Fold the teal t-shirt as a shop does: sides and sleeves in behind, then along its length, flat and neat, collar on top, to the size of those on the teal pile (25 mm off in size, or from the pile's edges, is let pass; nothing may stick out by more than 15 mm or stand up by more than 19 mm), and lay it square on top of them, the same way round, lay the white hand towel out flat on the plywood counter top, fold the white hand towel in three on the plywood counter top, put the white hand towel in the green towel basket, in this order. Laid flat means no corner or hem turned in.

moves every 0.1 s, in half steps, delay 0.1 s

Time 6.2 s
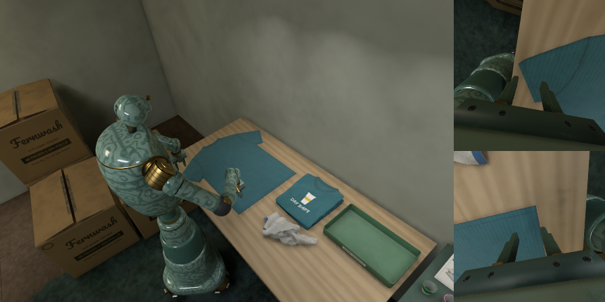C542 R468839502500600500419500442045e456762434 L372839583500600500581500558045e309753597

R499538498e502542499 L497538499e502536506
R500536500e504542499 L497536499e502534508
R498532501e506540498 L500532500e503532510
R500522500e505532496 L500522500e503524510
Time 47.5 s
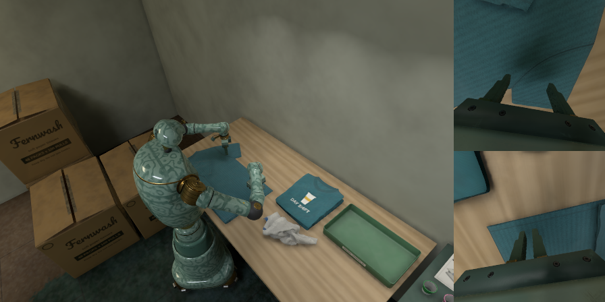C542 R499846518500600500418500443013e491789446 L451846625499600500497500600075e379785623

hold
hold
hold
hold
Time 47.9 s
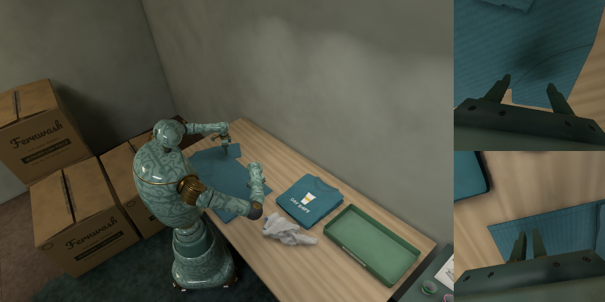C542 R499846517500600500418500443013e491789446 L451846624499600500497500600075e379785623

hold
R499496498e504504499 L499496498e499504504
R500496500e510508499 L500496500e499510509
Re513512500 Le499514511
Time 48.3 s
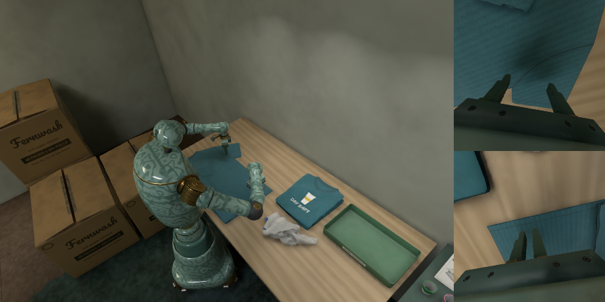C542 R498845517500600500418500443013e492790446 L450846624499600500497500600075e378786623

Re515514500 Le500516513
Re518516498 Le498518515
Re521516500 Le499520517
Re521518500 Le501520516
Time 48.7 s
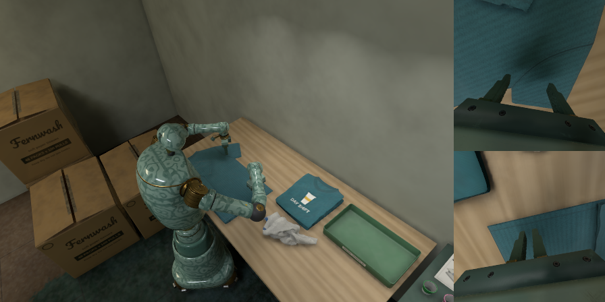C542 R498845517500600500418500443013e496794445 L450846624499600500497500600075e378790627

Re519518500 Le501520516
Re520516502 Le502520514
Re518514503 Le502518514
R500500500e515512502 L500500500e504514511
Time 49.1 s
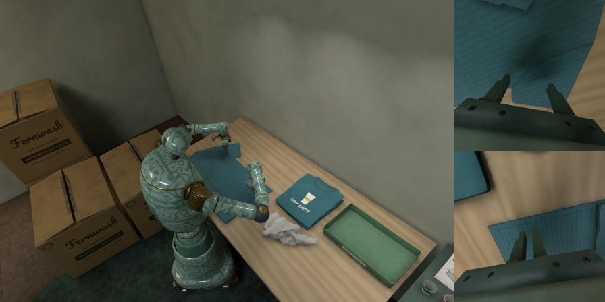C542 R498845517500600500418500443013e500798446 L450845624499600500497500600075e378794630

Re511510501 Le502512508
Re509506501 L500502500e502510506
R499500498
hold
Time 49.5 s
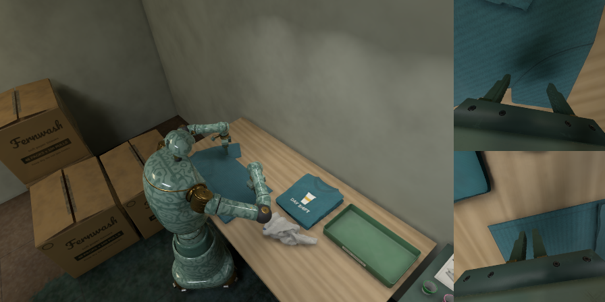C542 R498845517500600500418500443013e502799446 L451846624499600500497500600075e379796631

hold
hold
hold
R504502505500500500524 L504502507500508500497
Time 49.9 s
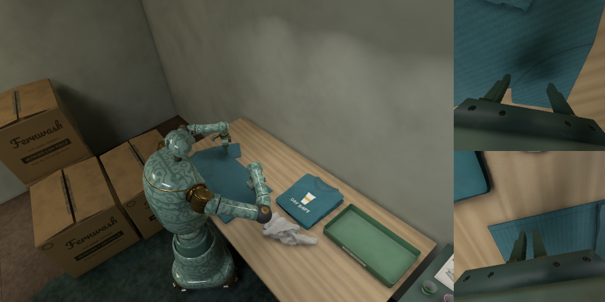C542 R498846517500600500418500443013e502799446 L451846624499600500497500600075e379796631

R509504508 L509504514500516500500
R512506511 L513506521500520500497
R512508513 L515506522500524500500
R515508514 L518506526500528500497
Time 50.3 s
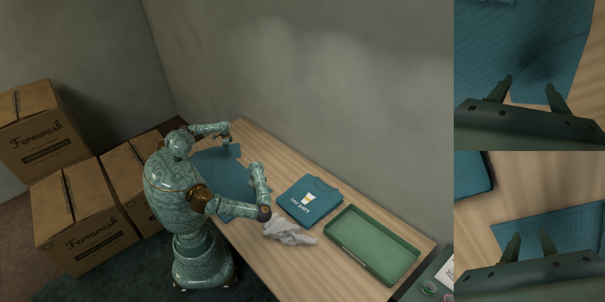C542 R501847520500600500418500443037e502800448 L453847629499600500512500599069e382797630

R517508516 L520508530500530500500
R518510517 L520508531499532498497
R519510519 L521508535499534498500
R520508519 L523508535500536500497
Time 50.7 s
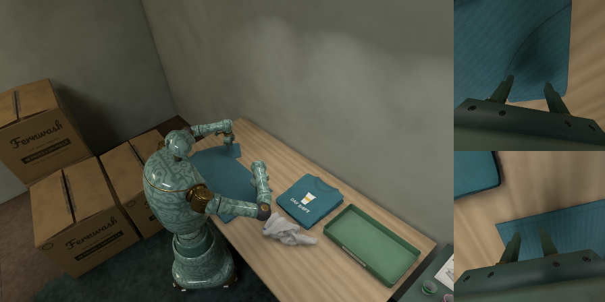C542 R505849524500600500418500443037e501801452 L458849636499600499536501593063e386799628

R520510519 L523508535502536499500
R520510519 L524508537501536497497
R520510519 L523510535499536498500
R518508517 L522508531500534500497
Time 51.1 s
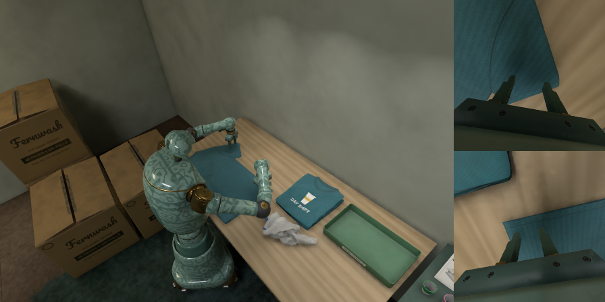C542 R510851528500600500418500443037e501803457 L463851644500600499560501580057e394800626

R515508516 L520508530502532499500
R515508514 L517506528502528499497
R514506512 L517504526502526499500
R512506511 L515504522501522497497
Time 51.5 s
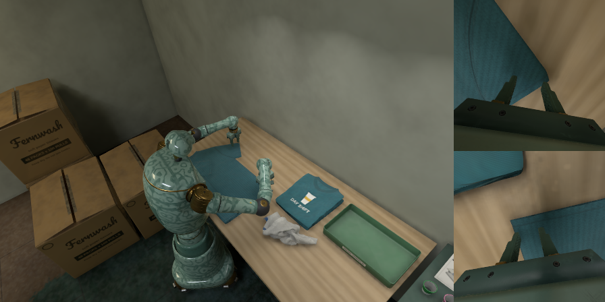C542 R513853531500600500418500443037e500804461 L468853650499600500577501564051e401799622

R511504509 L512504517499518498500
L505502509500510500497
R501500502
L500498500502500499497
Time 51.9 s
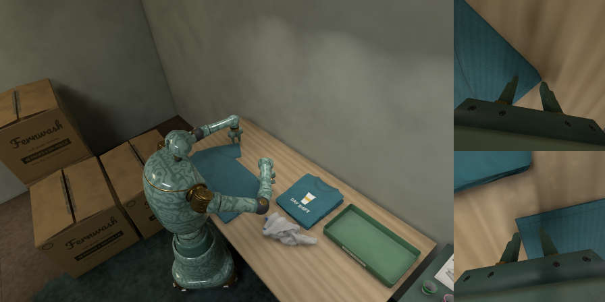C542 R515854533500600500418500443037e500804462 L469854652500600499582501557045e404798621

hold
L498500501500500500497
R497502499 L497504499
R496508499 L497508499
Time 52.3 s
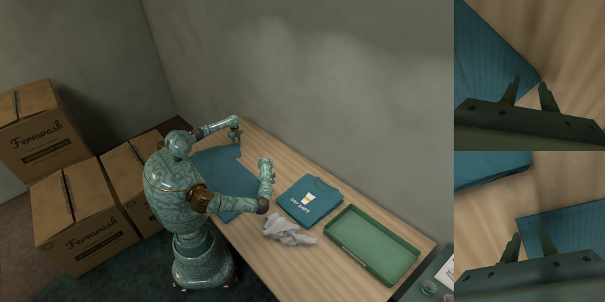C542 R515854533500600500418500443037e500804462 L469854652500600500582500557039e404798621

R496512499 L495512497
R494514500 L495514497
R494514500 L495514497
R494514500 L497514497
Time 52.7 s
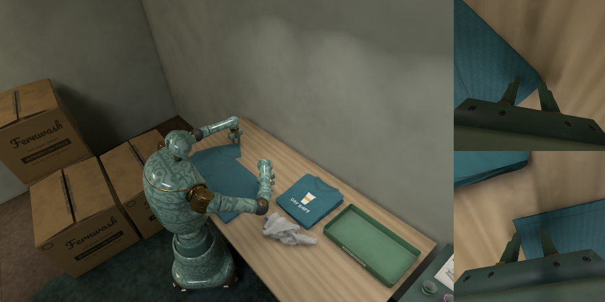C542 R514858533500600500418500443037e499806462 L468857652500600500582500557039e403800621

R494512500 L497512499
R496508499 L497510499
R498504501 L497506499502500499497
R498502501 L497506499500500500508
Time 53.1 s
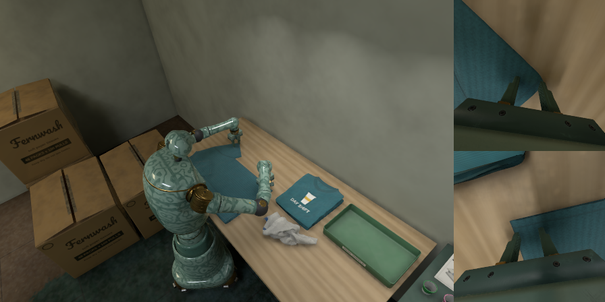C542 R513859533500600500418500443037e499807462 L468859652501600501582499557037e403801621

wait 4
R500504500
R500506500
hold
hold
R500506500500500500497 L497506499501500502497
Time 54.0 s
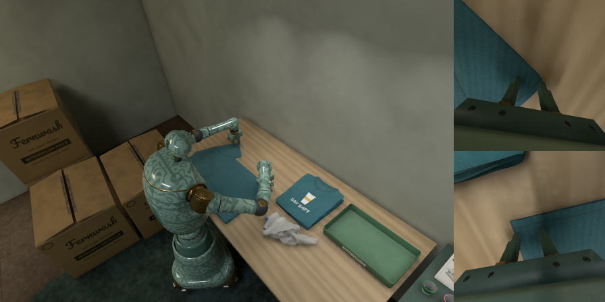C542 R513860533500600500418500443037e498807462 L468859652501600500582499557037e403801621

hold
L498506501500500500497
hold
L498506501499498503497
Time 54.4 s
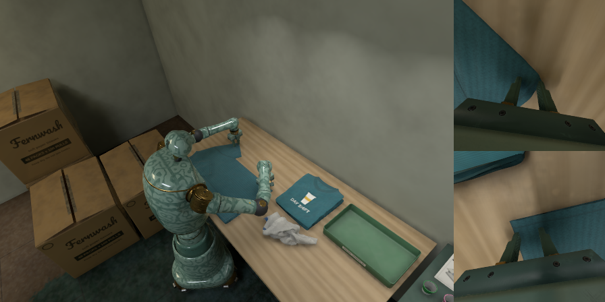C542 R513860533500600500418500443036e499807462 L468859652501600500582499557032e402801621

R500506500500500500497
L498506501501500502497
R500506500500500500497
L497506499500500500497
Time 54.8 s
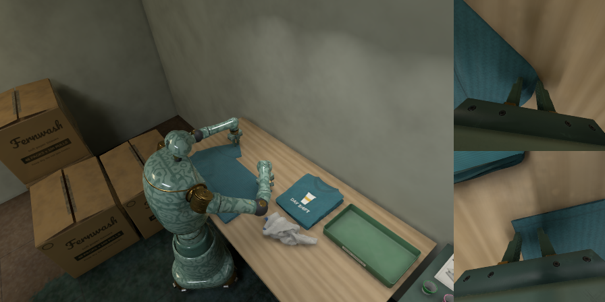C542 R513860533500600500418500443030e498807462 L468859652500600500582500558027e403801621

R500506500500500500497
L498506501501500502497
R500506500500500500497
L500506500500500500497
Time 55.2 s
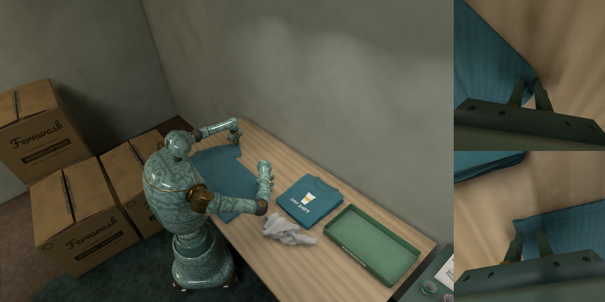C542 R513860533500600500418500442025e498807462 L468859652500600501582499558022e402801621

R500506500500500500497
L498506501498500501497
R500506500500500500497
L500506500501500502497
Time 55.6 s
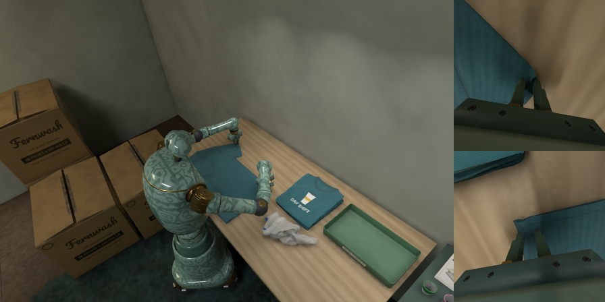C542 R513860533500600500418500442020e498807462 L468859652501600500582499558017e402801621

R500506500500500500497
L497506499501500502497
R500506500500500500497
L498506501500500500497
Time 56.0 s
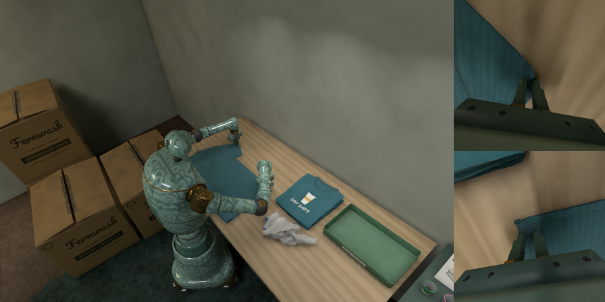C542 R513860533500600500418500442016e498807462 L468859652500600500582500558012e402801621

R499506498500500500497
L500506500500500500497
R500506500500500500497
L497506499501500502497
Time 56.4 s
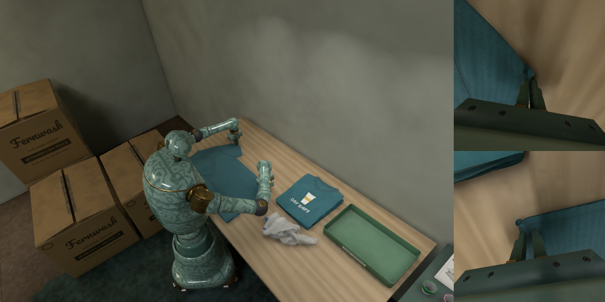C542 R513860533500600500418500442011e499807462 L468859652501600500582499558005e402801621

R502506499500500500497
hold
R499506498500500500497 L500506500
L500506500498500501500
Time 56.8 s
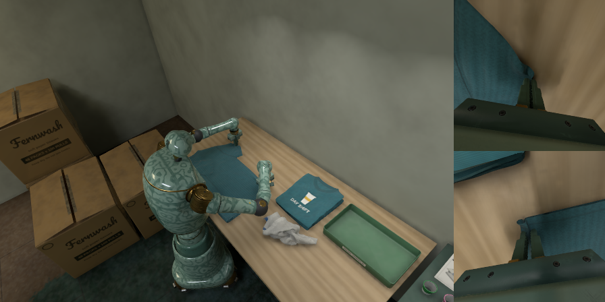C542 R513860533500600500418500442005e498807462 L468859652500600501582499558002e402801621

L498506501498500501507
hold
hold
R500506500500500500507
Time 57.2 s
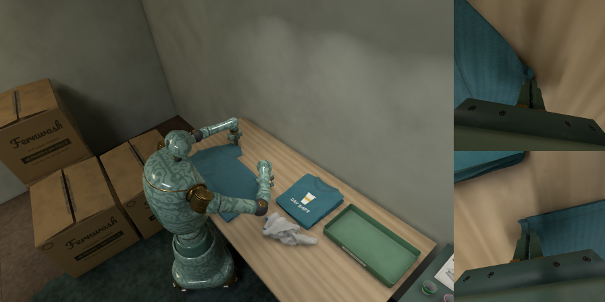C542 R513860533500600501418500442005e498807462 L468859652500600500582500558002e403801621

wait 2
R497502497499500498500 L492494494502500499500
R494496494501500496500 L484482488503500497500
R489492493 L478470484503500497500
R487486491503500495500e500504485 L473462481503500497500
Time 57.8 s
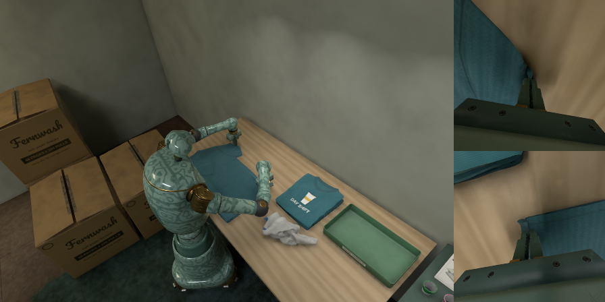C542 R512859532502600501418502442005e499807460 L465855650502600502582497558002e396802624

R489482491505500494500 L468458478503500495500
R488482489505500494500 L465456475503500495500
R486482490504500492500 L462452472503500495500
R486482490504500492500 L460448471502500493500
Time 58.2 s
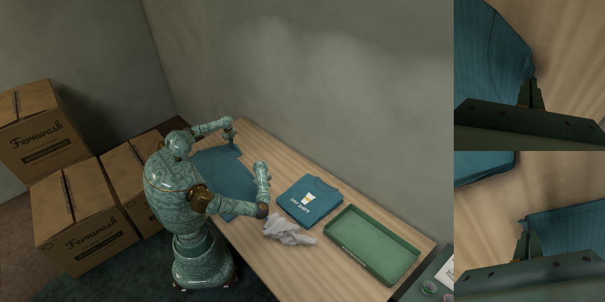C542 R509855530507600504419508443005e499807456 L458846644506600506581491557002e383800629

R484480490505500494500 L457446469504500492500
R484480488504500492500 L453444469504500492500
R483482486504500492500 L453446469504500492500
R484482488506500494500 L455448468503500495500
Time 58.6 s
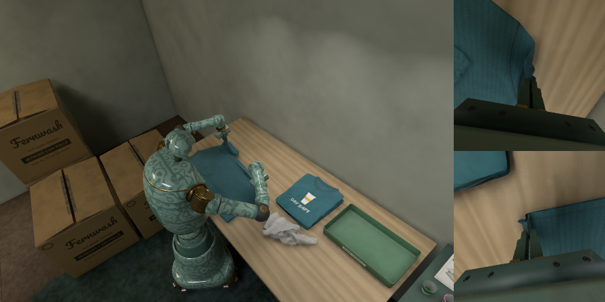C542 R506851528513599508419515443005e500805452 L448834638513599510581484557002e370794633

R484484490506500494500 L457450469503500495500
R484486490505500494500 L460454471503500495500
R486486490503500495500 L462458472503500495500
R488486489503500495500 L465462475503500495500
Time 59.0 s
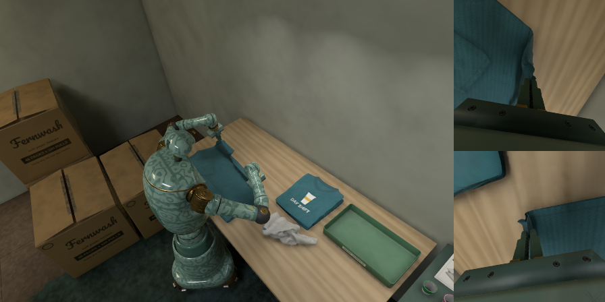C542 R502847526517598512420521444005e500804448 L439824631517598513580479556002e360788635

R489490491503500495500 L468466478503500495500
R489492493503500495500 L471470480503500495500
R489492493 L476474482
R492494494501500497500 L481480487501500497500
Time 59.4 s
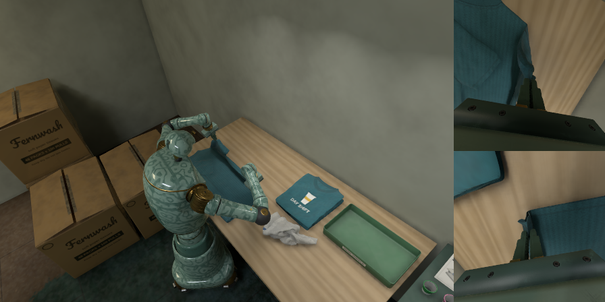C542 R500845524520597514421525444005e500804446 L432817627520597515579475556002e353783635

L489488491
hold
R499500498
hold
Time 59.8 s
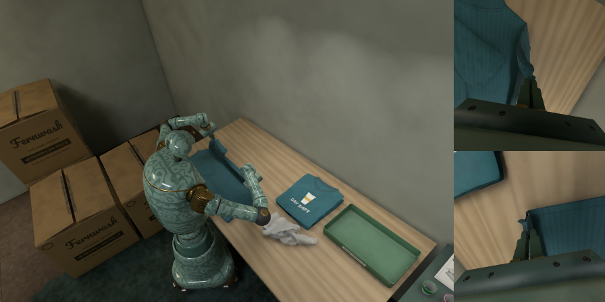C542 R500845524521597514421525444005e500804446 L431816626521597515579474556002e352782634

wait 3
L500500500
hold
Re493500498 Le499498498
Re489498497 Le499494496
